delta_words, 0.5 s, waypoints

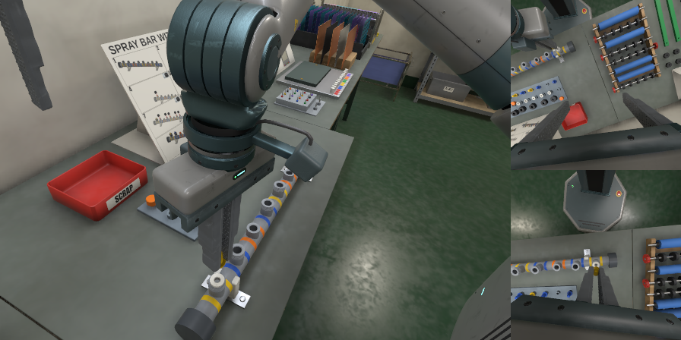R -16 327 233, 0 100 0, -63 0 -78, 12. L -259 151 238, 0 100 0, -63 0 -78, 128. Base. Camera 470, 6 61 79, 99 -10 0

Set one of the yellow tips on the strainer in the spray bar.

R down 16 near 1 tipaway 0 close 11 L right 0 tipaway 0 B500500500
